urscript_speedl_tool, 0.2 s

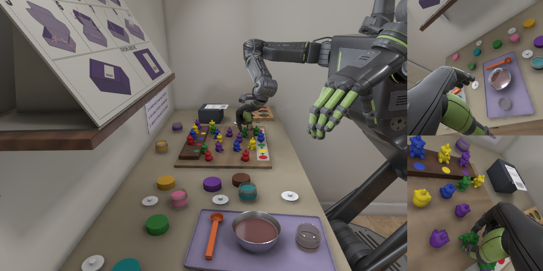R 146 414 1077, 0 100 0, -57 0 82, 9, tips 15 30 125, 15 65 126, 6 43 74, -10 40 66, -21 39 59. L 248 186 477, 0 100 0, 99 0 15, 96, tips 15 12 123, 21 -106 124, 4 -106 125, -13 -107 122, -28 -104 102. Base. Camera 458, -2 37 93, 100 6 0

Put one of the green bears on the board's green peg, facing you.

speedl(in_tool([0.000, 0.000, 0.000, 0.00, 0.00, 0.00]), a=5) # right
rq_move(255) # right
set_thumb([0.000, 0.024, -0.008]) # right
set_index([0.004, -0.022, -0.007]) # right
set_middle([0.000, 0.000, -0.013]) # right
set_ring([0.000, 0.000, -0.014]) # right
set_little([0.004, 0.000, -0.014]) # right
speedl(in_tool([0.000, 0.000, 0.000, 0.00, 0.00, 0.00]), a=5) # left
rq_move(0) # left
set_thumb([0.000, 0.000, 0.000]) # left
set_index([0.000, 0.000, 0.000]) # left
set_middle([0.000, 0.000, 0.000]) # left
set_ring([0.000, 0.000, 0.000]) # left
set_little([0.000, 0.000, 0.000]) # left
set_base([0.000, 0.000, 0.00])
